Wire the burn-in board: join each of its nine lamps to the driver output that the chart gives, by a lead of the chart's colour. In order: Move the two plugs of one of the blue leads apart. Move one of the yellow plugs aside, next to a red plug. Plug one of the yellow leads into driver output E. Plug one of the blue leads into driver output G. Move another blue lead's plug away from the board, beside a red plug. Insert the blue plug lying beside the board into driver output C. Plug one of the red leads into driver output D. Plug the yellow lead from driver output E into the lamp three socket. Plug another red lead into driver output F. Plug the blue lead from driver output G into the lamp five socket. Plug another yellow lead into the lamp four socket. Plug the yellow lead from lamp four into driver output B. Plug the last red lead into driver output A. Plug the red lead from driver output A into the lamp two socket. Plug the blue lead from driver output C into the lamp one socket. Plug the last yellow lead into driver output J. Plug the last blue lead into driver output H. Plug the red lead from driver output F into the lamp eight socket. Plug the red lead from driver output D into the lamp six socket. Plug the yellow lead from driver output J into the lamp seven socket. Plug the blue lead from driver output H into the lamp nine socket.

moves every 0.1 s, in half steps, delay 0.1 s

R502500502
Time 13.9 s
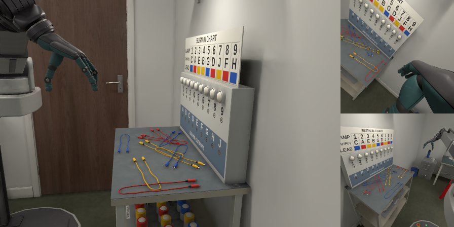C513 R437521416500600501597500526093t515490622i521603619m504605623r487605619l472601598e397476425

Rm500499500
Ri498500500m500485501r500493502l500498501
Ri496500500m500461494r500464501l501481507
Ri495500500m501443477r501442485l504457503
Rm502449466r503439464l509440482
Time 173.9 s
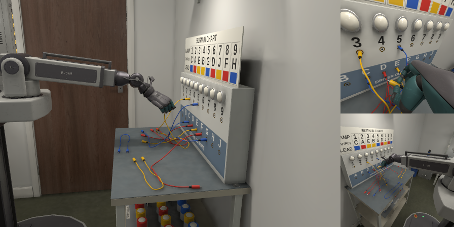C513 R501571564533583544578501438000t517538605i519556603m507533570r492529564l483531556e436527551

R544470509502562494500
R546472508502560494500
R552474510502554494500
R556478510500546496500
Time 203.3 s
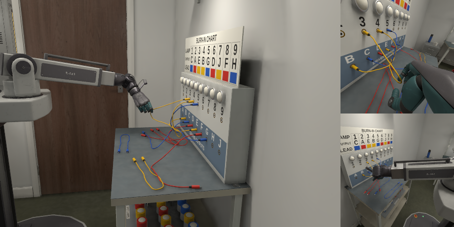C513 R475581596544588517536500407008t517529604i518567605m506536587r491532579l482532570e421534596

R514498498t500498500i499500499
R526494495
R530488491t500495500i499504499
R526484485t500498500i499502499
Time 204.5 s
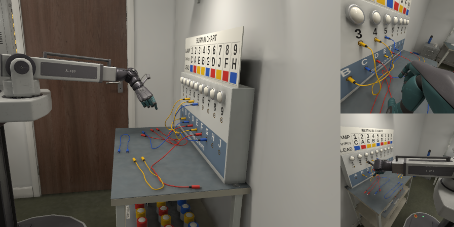C513 R480572589544588517536500407035t515510612i515584613m506536587r491532579l482532570e425527591

hold
hold
hold
hold
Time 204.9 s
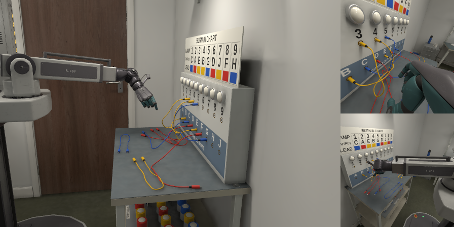C513 R480572589544588517536500407036t516510613i515585613m506536587r491532579l482532570e425527591

hold
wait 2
R494506508500486500500t500504496i500497496
R489512520498470502500t501508494i501493492
R483518531498458504500t501510493i501491492
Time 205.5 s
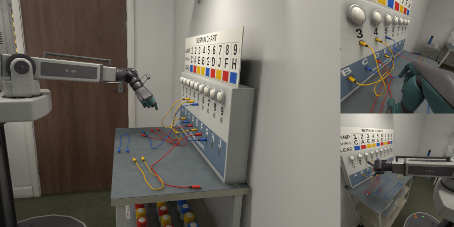C513 R480573590544588519539500408035t516511612i515584613m506536587r491532579l482532570e424527590

R479524537498448504500t501510495i501490496
R477530545498438504500t501510497i501490499
R482534553496432506500t501504499i501495500
R496540562492430508500t501503499i501495499
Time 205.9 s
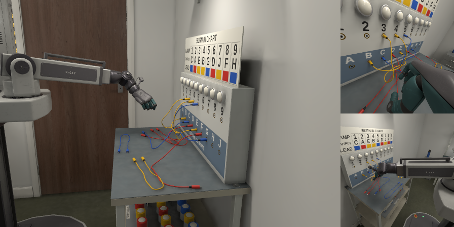C513 R475578599532590531570500428016t517523605i517572606m506536587r491532579l482532570e417530586

R510546568490432510500i500496500
R528550565490432508500t500502500i500496500
R536552557492432506500t500503500i500498500
R525550535500430502500t500501500i501497499m500500499r500500499
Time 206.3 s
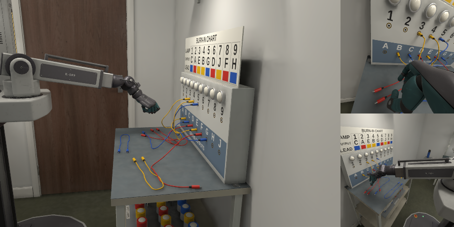C513 R475587613509593534595502470010t518527604i518567605m506536587r491532579l482532570e423536586

R509546516510430500500t500505498i501494497m500499497r500499496l501500498
R500544500514430500500t500501500i500501500m500501500r500500499l500500501
R496544496514434500500i499502501m500501501
R496552496512446500500m500501502
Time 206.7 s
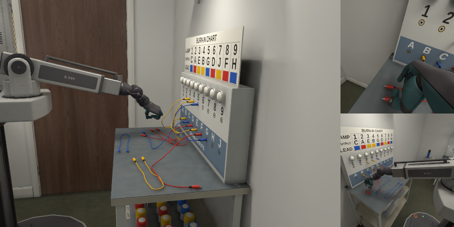C513 R476597618490592537598502521004t518530603i518563604m506536585r491531577l482532569e434545579

R496560496508460500500
R498556496504476502500
R500546498502490502500
R502526498
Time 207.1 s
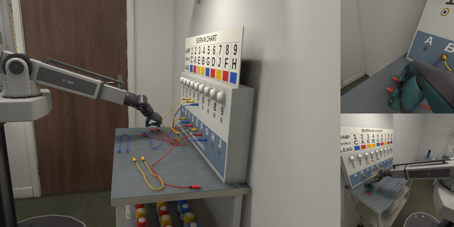C513 R475609618479590537587500549007t518529604i518566605m506537587r491532578l482532570e441556573

hold
hold
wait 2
R500502500
R502512500
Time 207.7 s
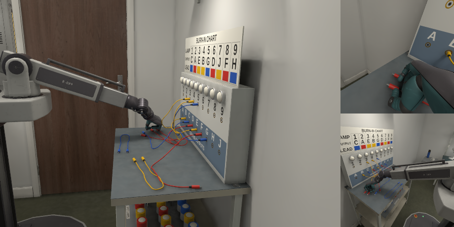C513 R475612618478590538587500550007t518529604i518566605m506537587r491532578l482532570e442559573

R502522500502500500500i500499500
R502528500t500501500
R502528498t500502500i500498499
R502522498
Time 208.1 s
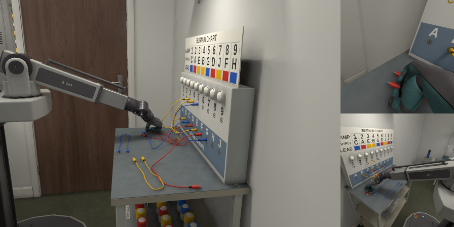C513 R475616618478590538587500550007t518529604i518565605m506537587r491532578l482532570e442563573

R502522498t500507498i501494498m500499498r500499497l501500498
R502518500t500513495i502487494m500498496r500499496l501499497
R502514500t501520492i504481490m500498496r500499496l502499496
R502508502t500519493m500498496r500499496l502499496
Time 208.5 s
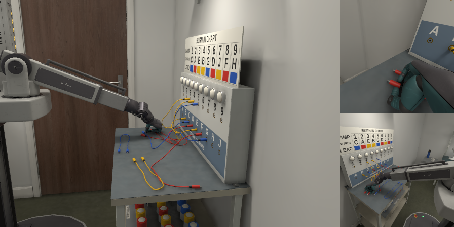C513 R475617618478590538587500550001t520532601i519560602m506536585r491531577l482532568e443564573

R502508502t499514496i502492496m500498496r500499496l502500496
Rt498510497i500497500m500498496r500499496l501500496
R502512504t498504499i499501502m500499496r500499496l501499496
Rt497499501i496503503m500499496r500499496l501499496
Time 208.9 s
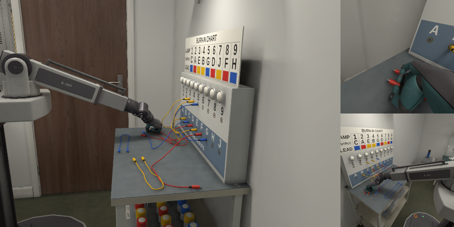C513 R475617617478590538587500550000t521536602i522557601m506533580r491530573l483531563e443564572

R504512502m500499496r500499496l500500498
Ri499502502m500501499r500500497l500501502
Rt497498502m500502503r500501501l500501505
Ri499503502m500502505r500501503l500501506
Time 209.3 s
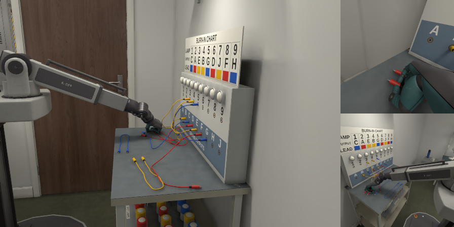C513 R475617618478590538587500550000t520535601i519558602m507532576r492529569l483530560e443564573

Rm500502506r500501504l500501506
Rt498499502r500501503l500501505
R502510500t498502501i500500501r500500501l500501503
Rt498505500i500497500m500499497r500499496l500500498
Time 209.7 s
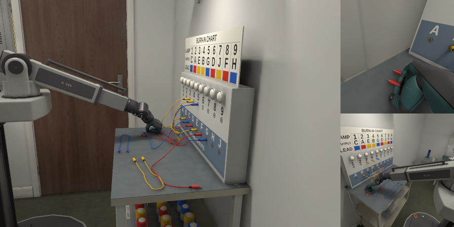C513 R475617618478590538587500550000t520535601i519558602m507535582r492531574l483531566e443564573

Rt498506499i500496499m500499496l501499496
R502512502t498506498i501494498m500499496
Rt498507498m500499496r500499496l501500496
Rm500499496r500499496
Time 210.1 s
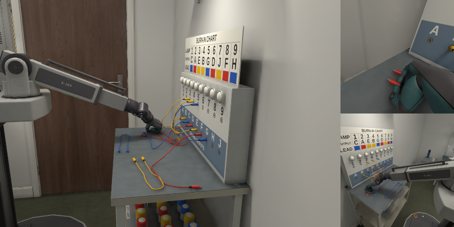C513 R475617618478590538587500550000t520537602i519558602m507534579r492530571l483530563e443564573

Rm500499496r500499496l501500497
Rm500499496r500499496l501500497
R502500500t498508497i501492497m500499496r500500496
R502496500m500500496
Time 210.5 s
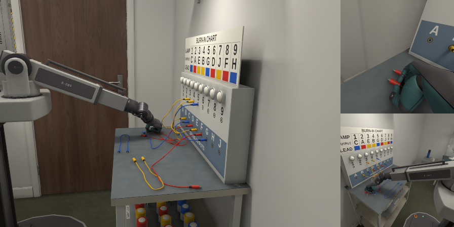C513 R475617618478590538587500550000t520537602i519558602m507533574r492528567l483530559e443564573

R502492502t499509496i501492496r500500497
R502482502t500509495i502492495
R502474500t501506496i501495497
R502482498t501503498i501497499
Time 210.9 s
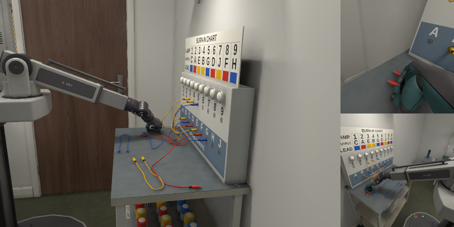C513 R475615618478590538587500550000t518537604i519558603m507533570r492528565l483531557e442562573

R502494498r499501498
hold
hold
R502478500t500506496i500494496m500500501
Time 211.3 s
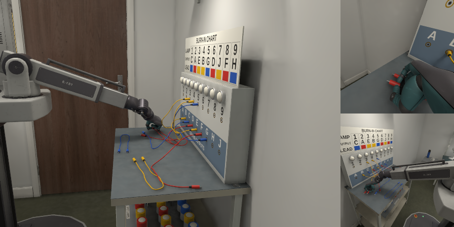C513 R475613618478590538587500550000t519537604i520559604m507533570r492529564l483531557e442560573

R504456500500506502500t501507495i501493495l500500501
R510442500502520502500t501509495i502491495m500499500
R516442499504534502500m500500499
R522456501504546502500t501510495
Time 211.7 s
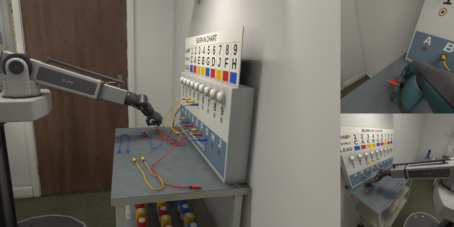C513 R476605618480589540590500544000t519537603i520558603m507533571r492529564l483531557e441553573

R524474503504554502500t501513493i501490494
R526484505504560500500t502515491i501488493
R526488505504560500500t502516489i501487491
R526492505504560498500t502518487i500486490
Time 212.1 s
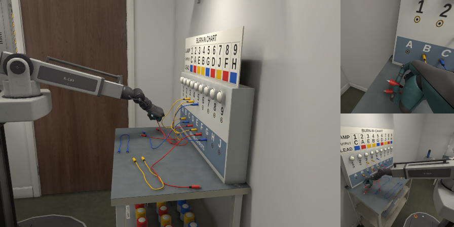C513 R481598619495588547600501508000t519537604i522557603m507533570r492529564l482531557e435548578

R528494505504560498500t503520485i503485489
R528494505504562498500
R530494505502562498500
R530492505502562498500i503485490l501500500
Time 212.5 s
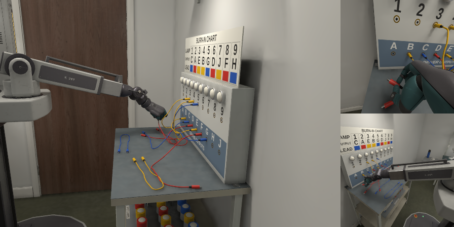C513 R488596620517587547594501465000t519538604i520557603m507533570r492529564l482531557e432547590

R530492505502560496500
R530494505502560496500
R532496505502562498500
R534498507502562498500
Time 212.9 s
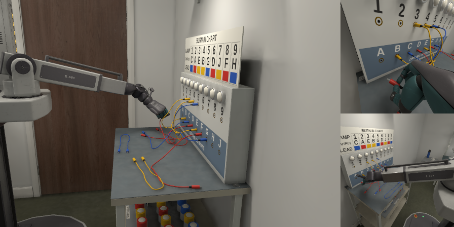C513 R494594621537585537570500429000t519538604i519557603m507533570r492529564l483530556e435547604

R536498509500558496500
R542496509500552496500
R550498508500544496500
R550500510500528498500
